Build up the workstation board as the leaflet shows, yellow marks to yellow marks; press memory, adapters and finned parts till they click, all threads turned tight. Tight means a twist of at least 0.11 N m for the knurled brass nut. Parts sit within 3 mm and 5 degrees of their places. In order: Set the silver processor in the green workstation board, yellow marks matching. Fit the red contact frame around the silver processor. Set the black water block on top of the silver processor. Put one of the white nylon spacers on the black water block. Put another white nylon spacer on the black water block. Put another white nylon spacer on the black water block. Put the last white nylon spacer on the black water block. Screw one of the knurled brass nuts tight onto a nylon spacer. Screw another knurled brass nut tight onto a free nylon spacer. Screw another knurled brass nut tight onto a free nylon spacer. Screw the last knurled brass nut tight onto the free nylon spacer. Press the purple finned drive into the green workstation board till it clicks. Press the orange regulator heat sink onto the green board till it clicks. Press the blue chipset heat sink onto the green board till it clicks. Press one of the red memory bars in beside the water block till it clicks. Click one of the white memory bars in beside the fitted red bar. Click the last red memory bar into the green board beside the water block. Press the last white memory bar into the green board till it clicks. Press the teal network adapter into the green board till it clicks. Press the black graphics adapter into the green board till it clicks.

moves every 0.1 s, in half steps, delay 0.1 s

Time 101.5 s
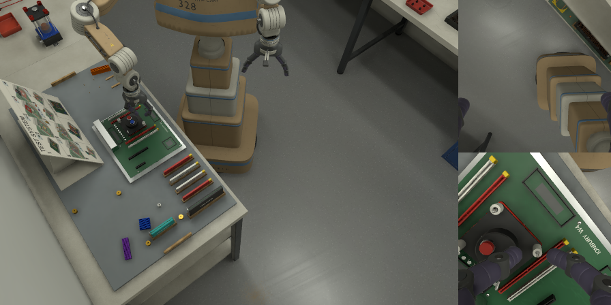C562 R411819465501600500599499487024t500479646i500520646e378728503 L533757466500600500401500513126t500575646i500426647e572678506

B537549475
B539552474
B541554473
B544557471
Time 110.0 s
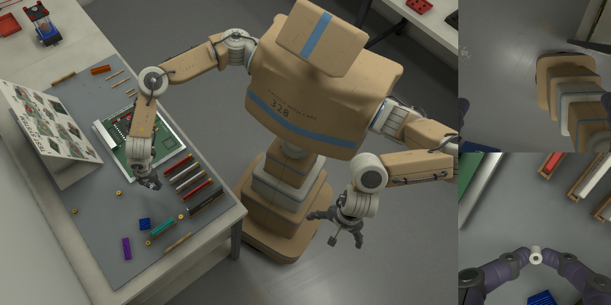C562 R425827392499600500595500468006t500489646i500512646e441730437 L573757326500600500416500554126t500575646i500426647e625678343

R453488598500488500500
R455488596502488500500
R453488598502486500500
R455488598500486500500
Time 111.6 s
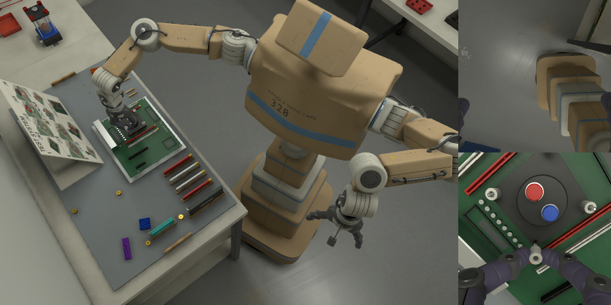C562 R396822452499600500600501495006t500489646i500512646e434728482 L572757326500600500416500554126t500575646i500426647e625678343

hold
hold
R504496497
hold
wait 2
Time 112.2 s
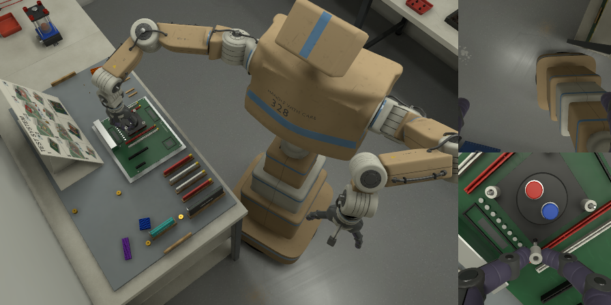C562 R396822451499600500600501495006t500489646i500512646e434728482 L572757326500600500416500554126t500575646i500426647e625678343

hold
R502500500500500498500
R502502498
R504506499
R504508501
R504508501
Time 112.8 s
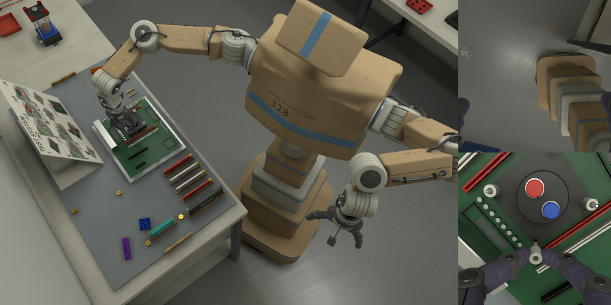C562 R396824451500600500600500495006t500489646i500512646e434728481 L572757326500600500416500554126t500575646i500426647e625678343

R504506499
R502506500
R502506502
R504508501
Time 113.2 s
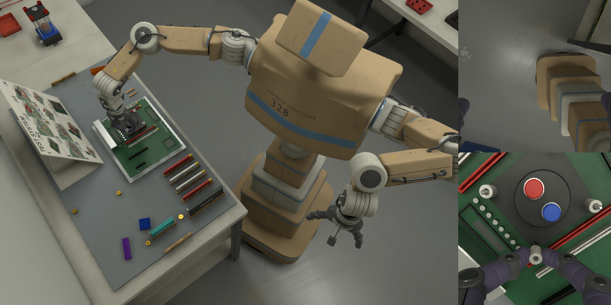C562 R396826451500600500600500495006t500489646i500512646e433729480 L572757326500600500416500554126t500575646i500426647e625678343

R504508501
R504506501
R502506500
R502508500
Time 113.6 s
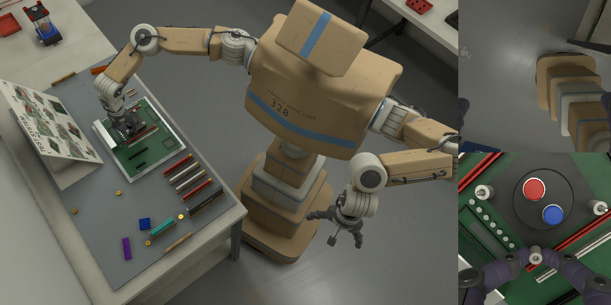C562 R396828451500600500600500495006t500489646i500512646e433730480 L572757326500600500416500554126t500575646i500426647e625678343

R504508501
R504506501
R504504501
R504496501
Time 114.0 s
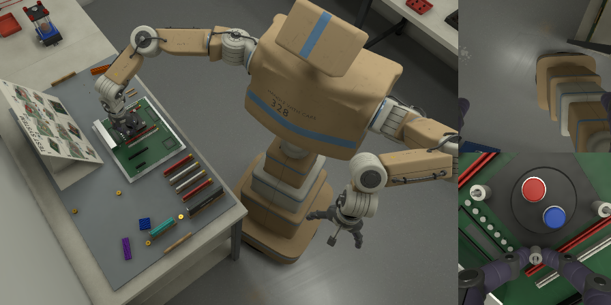C562 R396830451500600500600500495006t500489646i500512646e433731479 L572757326500600500416500554126t500575646i500426647e625678343

hold
R502496500
hold
hold
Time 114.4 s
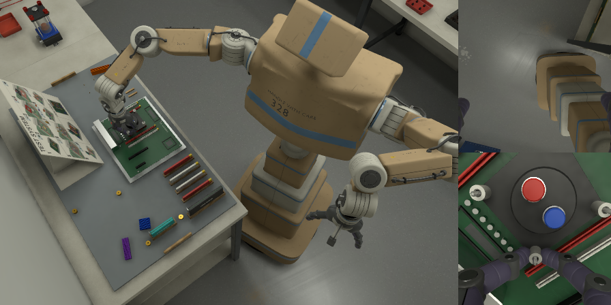C562 R396830451500600500600500495006t500489646i500512646e433731479 L572757326500600500416500554126t500575646i500426647e625678343

hold
Rt500509496i500487494
Rt500503499i500495498
Rt500499500i500501500
Rt500497500i500503500
Rt500496500i500504500
hold
Rt500497500i500502500
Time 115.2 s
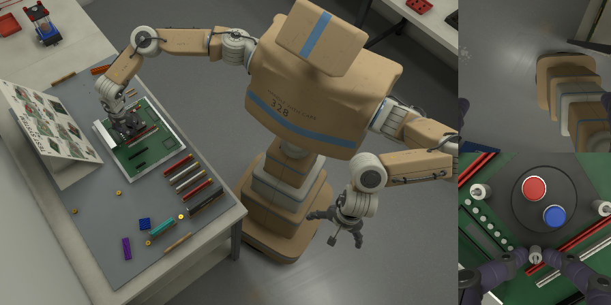C562 R396830451500600500600500495013t500486646i500515646e433731479 L572757326500600500416500554126t500575646i500426647e625678343

Rt500498500
hold
R502490502
R504480501
R507466495500496500500t500499500
R512454488500490500500t500495500i500505500
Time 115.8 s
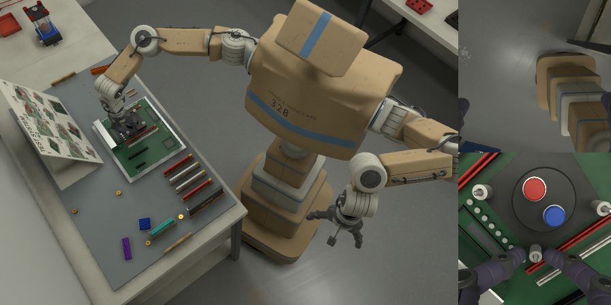C562 R396829451500600500600500495017t500483646i500516646e433731479 L572757326500600500416500554126t500575646i500426647e625678343

R525456469500476500500t500494500i500506500
R539466448500460500500
R553482425500444500500
R563494413502434500500t500499500
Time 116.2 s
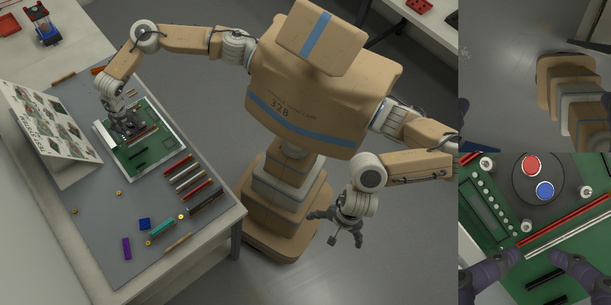C562 R400821444500600500599500512027t500478646i500521646e433727480 L573757326500600500416500554126t500575646i500426647e625678343

R568500406500430500500
R569502404500428500500
R571504403500424498500
R570504406500426498500
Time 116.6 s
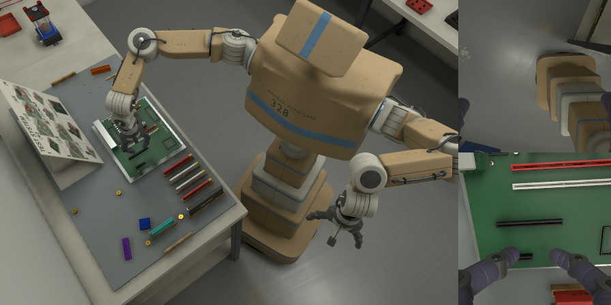C562 R413821425500600501581500558029t500477646i500522646e433726468 L572757326500600500416500554126t500575646i500426647e625678343

R568502406498428500500
R569502404498428500500
R571504401498426498500
R569504404500426498500
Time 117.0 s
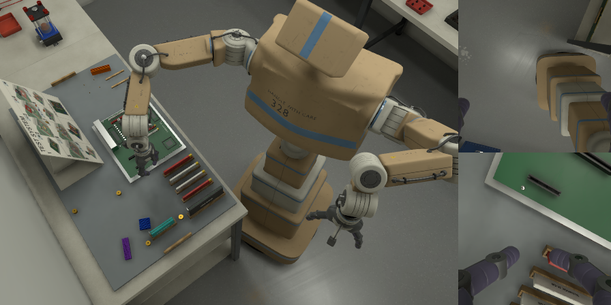C562 R427823404500600501540500592029t500477646i500522646e436725450 L572757326500600500416500554126t500575646i500426647e625678343

R568502406500426500500
R569502404498426500500
R568504406498428500500
R566504406498430500500
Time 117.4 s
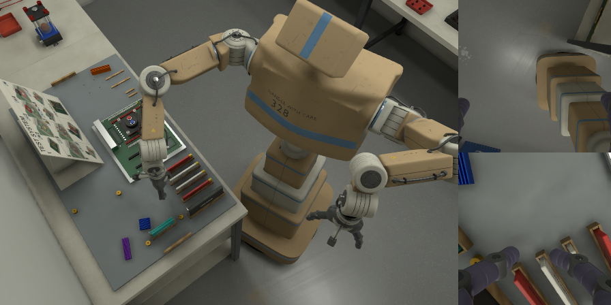C562 R441824383500600501487499599029t500477646i500522646e445726430 L573757326500600500416500554126t500575646i500426647e625678343

R555508423498440500500
R545512439498452500500
R528512464498470500500e544528463
R513510483498484500500e525528481
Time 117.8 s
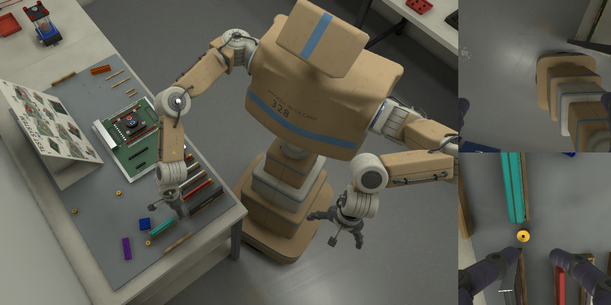C562 R452827366500600501446499584029t500477646i500522646e460729414 L573757326500600500416500554126t500575646i500426647e625678343

hold
R502500502
hold
hold
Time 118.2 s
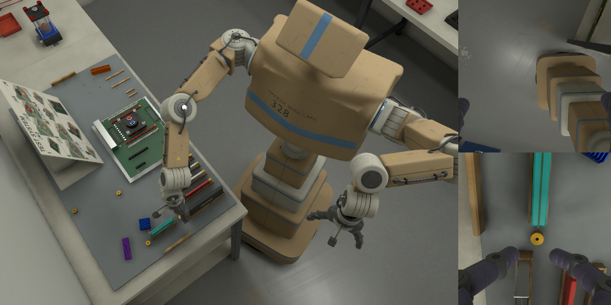C562 R454828363500600500440500580029t500477646i500522646e463732412 L573757326500600500416500554126t500575646i500426647e625678343

hold
hold
R499498506
R498498509
R500498508
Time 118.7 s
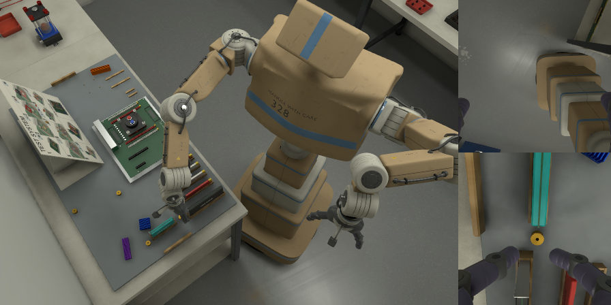C562 R454828364500600500440500580029t500477646i500522646e462732412 L573757326500600500416500554126t500575646i500426647e625678343

hold
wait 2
R501494504
R501492506
R501492508
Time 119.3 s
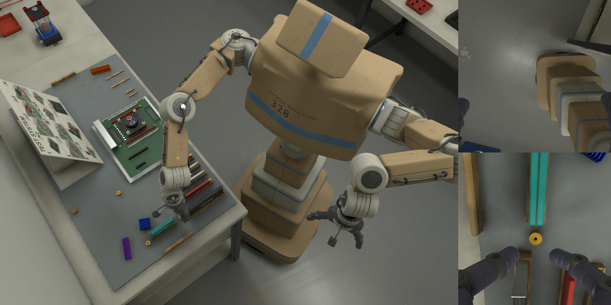C562 R454828364500600500440500580029t500477646i500522646e462732412 L573757326500600500416500554126t500575646i500426647e625678343

hold
R501498506
R501502504
hold
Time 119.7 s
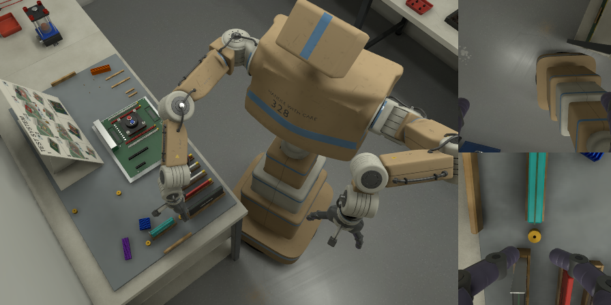C562 R454828365500600500440500580029t500477646i500522646e461731413 L573757326500600500416500554126t500575646i500426647e625678343

hold
hold
R501506504
R501516504
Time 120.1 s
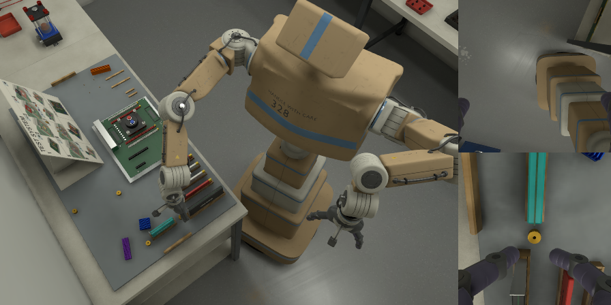C562 R454828364500600500440500580029t500477646i500522646e461731413 L573757326500600500416500554126t500575646i500426647e625678343

R501530504
R500538502
R501540504
R501534504e519542494
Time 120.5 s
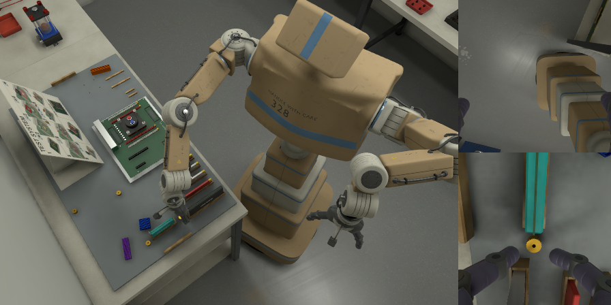C562 R454836364500600500440500580029t500477646i500522646e463736412 L573757326500600500416500554126t500575646i500426647e625678343

R501522504
R503514504
R503506504
R501500504
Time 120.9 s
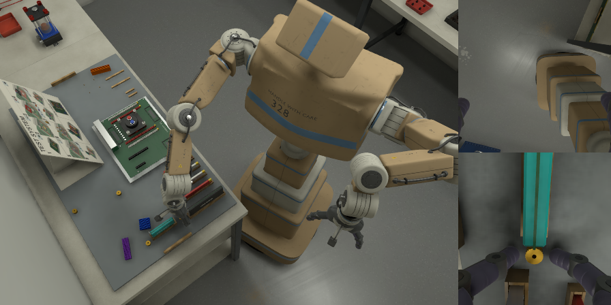C562 R454841364500600500440500580029t500477646i500522646e466742411 L573757326500600500416500554126t500575646i500426647e625678343

hold
hold
Rt500504500i500496500
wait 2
Rt500505500i500496501
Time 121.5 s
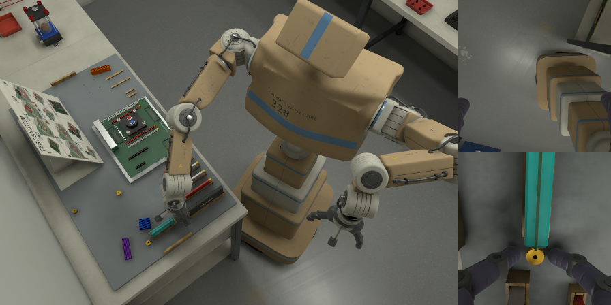C562 R454841364500600500440500580026t500478646i500520646e466742411 L573757326500600500416500554126t500575646i500426647e625678343

Rt500505500i500496501
Rt500505500i500496500
Rt500503499i500496499
Rt500508497i500488496
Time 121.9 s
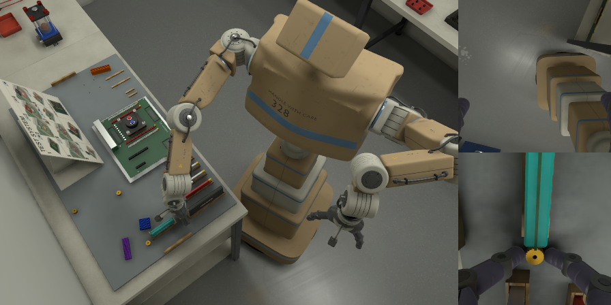C562 R454840364500600500440500580018t500482646i500516647e466742411 L573757326500600500416500554126t500575646i500426647e625678343

Rt500513495i500482493
Rt500514495i500482492
R501494506
R501486506
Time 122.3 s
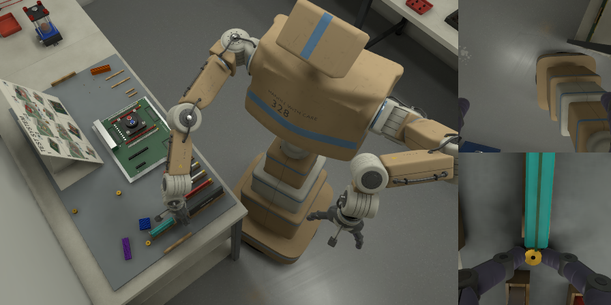C562 R454841364500600500440500580012t500484646i500512646e466742411 L573757326500600500416500554126t500575646i500426647e625678343

R498472511t500512495i500484493
R491456518t500511496i500485494
R480450536
R466454557t500510496i500486494
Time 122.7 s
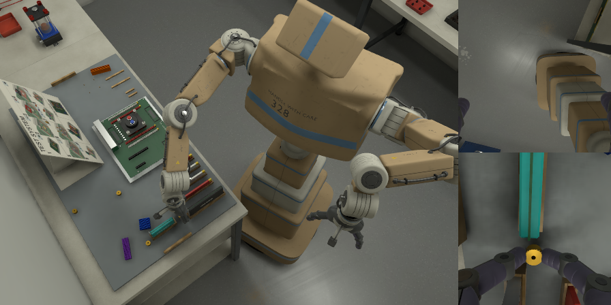C562 R453836366499600500440500580012t500485646i500513646e462738413 L573757326500600500416500554126t500575646i500426647e625678343

R453462576i500487494
R444472590t500509497i500488495
R440482595t500508497i500489496
R438488595
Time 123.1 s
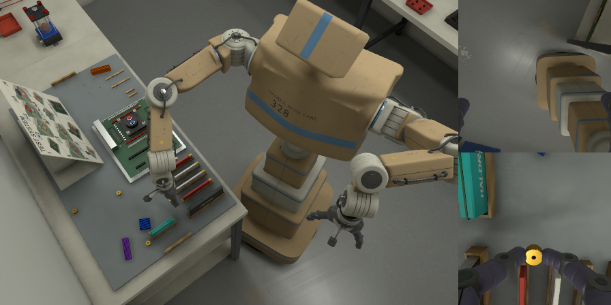C562 R443828380499600500440500580012t500485646i500513646e447730427 L573757326500600500416500554126t500575646i500426647e625678343

R438490595
R437488597t500507497i500489496
R437488597i500490496
R438488595
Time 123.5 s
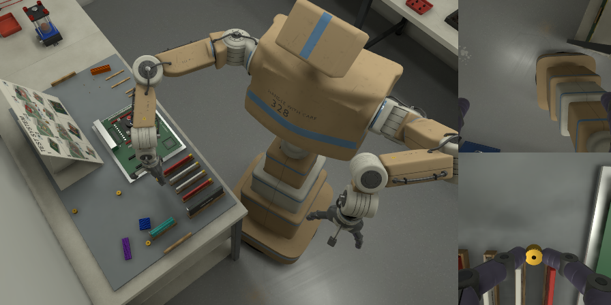C562 R430826400500600500440500580012t500485646i500513646e437727446 L573757326500600500416500554126t500575646i500426647e625678343

R438490595e482502577
R438488595i500489496e488506576
R439486597t500508497e493500571
R439484597i500488495
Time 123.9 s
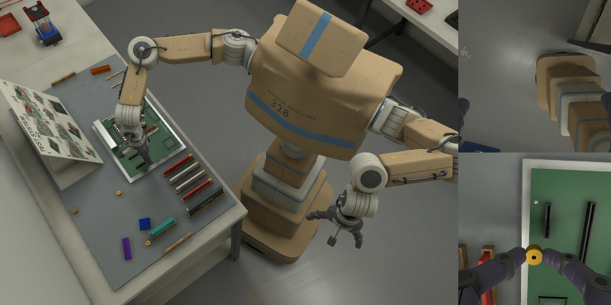C562 R417825420500600500440500580012t500485646i500513646e433727464 L573757326500600500416500554126t500575646i500426647e625679343

R440484593
R442486592
R446488583
R454494572
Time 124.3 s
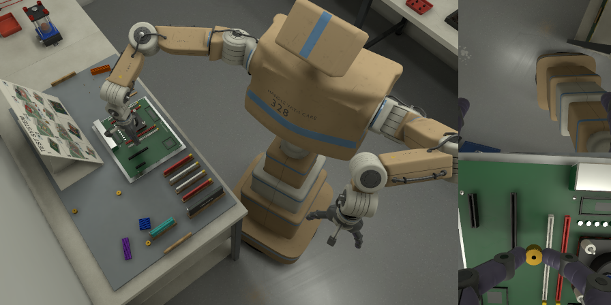C562 R404822440500600500440500580012t500485646i500513646e433726478 L572757326500600500416500554126t500575646i500426647e625678343

R470498546
R485502527
R494502513
hold
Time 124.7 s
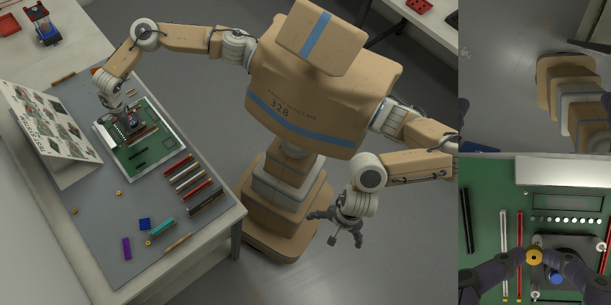C562 R396822451500600500440500580012t500485646i500513646e434727481 L572757326500600500416500554126t500575646i500426647e625678343

hold
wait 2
R504496499
R506496497
R506496497
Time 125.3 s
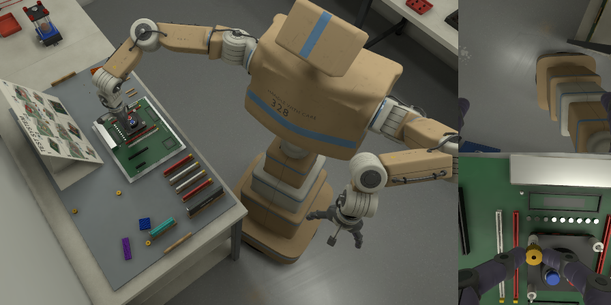C562 R396823451500600500440500580012t500485646i500513646e434727482 L572757326500600500416500554126t500575646i500426647e625678343

hold
hold
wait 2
R500500502
R500502502
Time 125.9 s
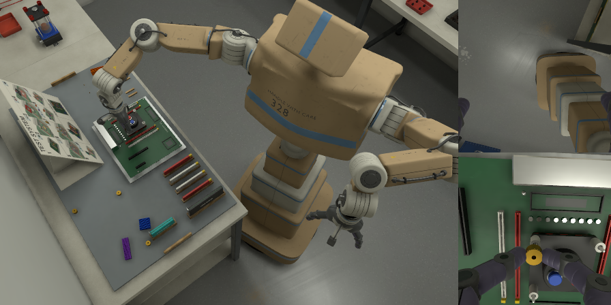C562 R396823451500600500440500580012t500485646i500513646e434727481 L572757326500600500416500554126t500575646i500426647e625678343

R500504502
R502506500
R504506499
R504504499
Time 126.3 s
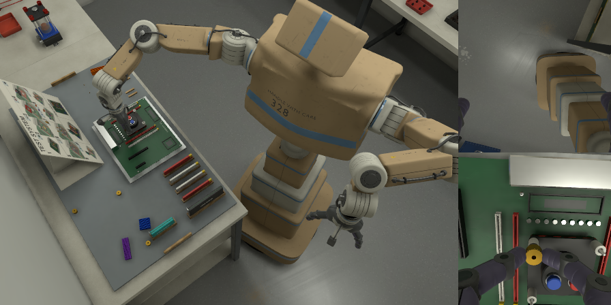C562 R396825451500600500440500580012t500485646i500513646e434728480 L572757326500600500416500554126t500575646i500426647e625678343

R504506501
hold
R504496499i500487495
Rt500508497i500486494
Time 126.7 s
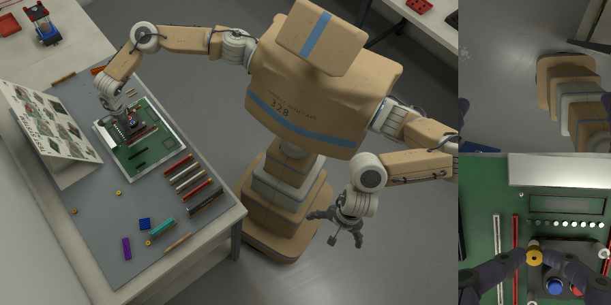C562 R396826451500600500440500580012t500485645i500514646e433728480 L573757326500600500416500554126t500575646i500426647e625678343

hold
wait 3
R504496499498550500500t500509497i500484494
R504496501498598500500t500515493i500476488
R502496502500622500500t500521490i500468482
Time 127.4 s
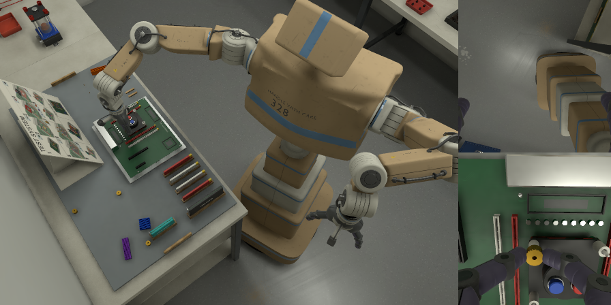C562 R396826451500600500450500587012t500485645i500514646e434729480 L572757326500600500416500554126t500575646i500426647e625678343

R502496502500624500500
R504496499500622500500i500468482
R504496501500622500500
R504496501500624500500t500521489
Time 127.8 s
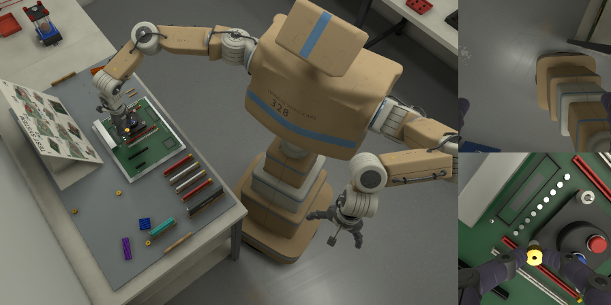C562 R396826451500600500534500594011t500486645i500513646e434731482 L573757326500600500416500554126t500575646i500426647e625678343

R504496501500624500500
R504496501498624500500
R504496501498620500500
R504496501500620498500
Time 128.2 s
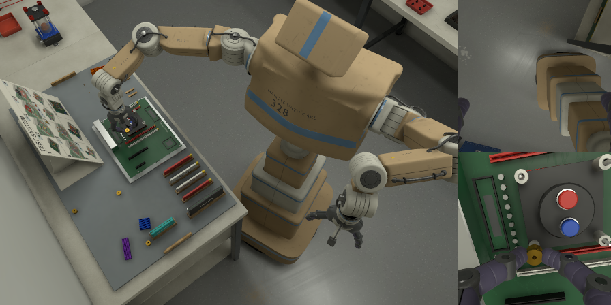C562 R396826451500600499594501533011t500486645i500513646e434733483 L572757326500600500416500554126t500575646i500426647e625678343

R504496499500622498500
R504496499500620500500
R504496501500622500500e499502496
R504496501500622498500
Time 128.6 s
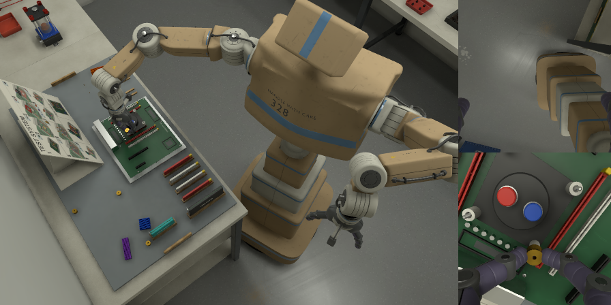C562 R396826451499600499586500450011t500486645i500513646e434735483 L572757326500600500416500554126t500575646i500426647e625678343

R504496499500624498500
R504496499500624500500
R504496499500622500500
R504496499500620500500
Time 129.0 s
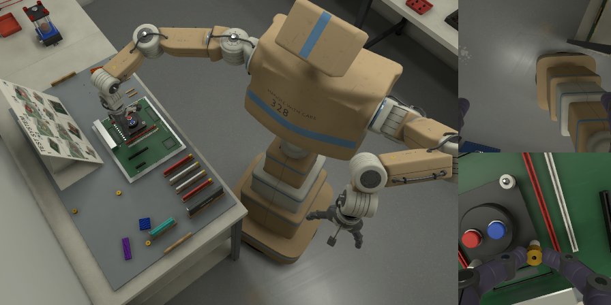C562 R396826451500600500515500401011t500486645i500513646e434736483 L572757326500600500416500554126t500575646i500426647e625678343

R504496499500622500500
R504496499498620500500
R504496499498624500500e499502496
R504496499500624500500
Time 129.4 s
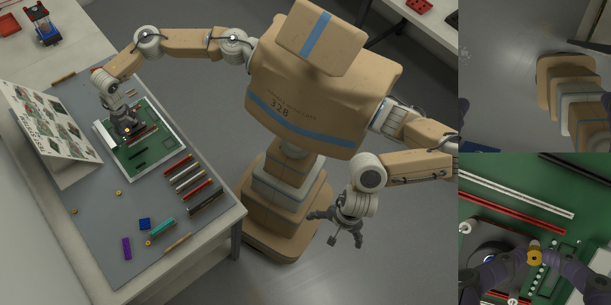C562 R396826451499600500435499424011t500486645i500513646e434737483 L572757326500600500416500554126t500575646i500426647e625678343

R502496500500620498500
R502496500500620498500
R504496499500614500500t500516493i500475487
R504496499500576502500t500506498i500491497
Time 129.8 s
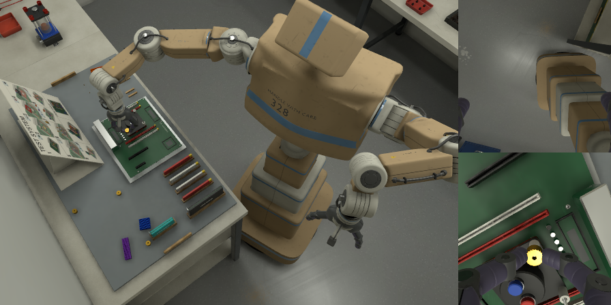C562 R396826451500600500400500502011t500486645i500513646e434738482 L573757326500600500416500554126t500575646i500426647e625678343

R504496501498524502500t500499500i500501500
R504496501498458500500t500497500i500503500
R504496501500406500500t500497500
R502496500500382500500
